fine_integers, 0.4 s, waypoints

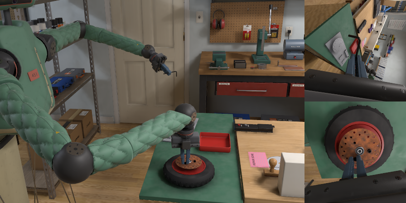R 808 -172 83, 0 0 -100, 100 10 0, 9. L 716 531 252, 63 -60 -48, 28 -40 87, 4. Base. Camera 798 -1341 809, -9 93 -37, 100 8 -4
80785,-17210,8309,21088,23280,41,863,71642,53091,25171,19859,7439,5464,428,0,0,0

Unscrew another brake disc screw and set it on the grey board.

80778,-17251,8241,8863,30100,35,0,71636,53155,25223,19843,7424,5485,0,-50,-13,4
